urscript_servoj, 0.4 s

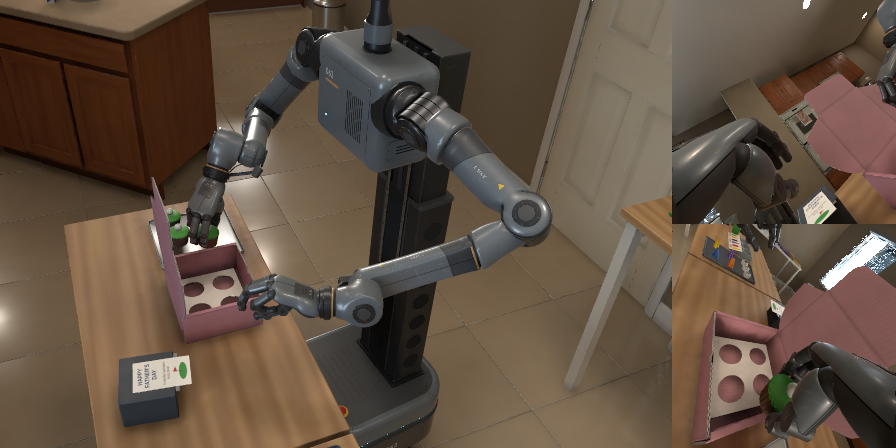R joints 14 36 -47 127 16 -71 21, 468 -45 149, 10 -7 -99, 76 65 3, 46, tips 17 14 123, 26 77 125, 6 77 124, -13 41 61. L joints -27 72 -12 121 45 21 9, 499 304 220, 67 -39 -64, -54 34 -77, 24, tips 17 -27 123, 25 -67 125, 6 -67 125, -13 -40 67. Torso joints 747. Base. Camera 850 1164 1129, -42 -68 -60, -87 49 5
servoj([0.2510, 0.6353, -0.8214, 2.2118, 0.2812, -1.2389, 0.3660]) # right
rq_move(132) # right
set_thumb([0.017, 0.014, 0.123]) # right
set_index([0.026, 0.077, 0.125]) # right
set_middle([0.006, 0.077, 0.124]) # right
set_ring([-0.013, 0.041, 0.061]) # right
servoj([-0.4795, 1.2601, -0.2034, 2.1033, 0.7801, 0.3731, 0.1605]) # left
rq_move(191) # left
set_thumb([0.017, -0.027, 0.123]) # left
set_index([0.025, -0.067, 0.125]) # left
set_middle([0.006, -0.067, 0.125]) # left
set_ring([-0.013, -0.040, 0.067]) # left
set_torso([0.747])
set_base([0.000, 0.000, 0.0000])

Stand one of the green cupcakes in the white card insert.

servoj([0.4554, 0.3911, -0.9160, 1.9314, 0.2269, -1.2549, 0.4304]) # right
rq_move(171) # right
set_thumb([0.017, 0.017, 0.123]) # right
set_index([0.026, 0.076, 0.124]) # right
set_middle([0.006, 0.076, 0.124]) # right
set_ring([-0.013, 0.041, 0.062]) # right
servoj([-0.4811, 1.2603, -0.2027, 2.1044, 0.7797, 0.3742, 0.1605]) # left
set_thumb([0.017, -0.026, 0.123]) # left
set_middle([0.006, -0.067, 0.124]) # left
set_base([0.000, 0.000, -0.0002])
